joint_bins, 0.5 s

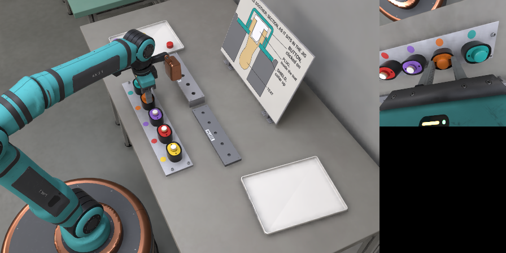R joints -43 -18 122 0 76 27, 355 273 909, 0 0 -100, -27 96 0, 40. Camera 407 -778 2003, 6 63 -78, 99 -13 -4

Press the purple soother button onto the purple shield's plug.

121 130 117 128 137 135 92
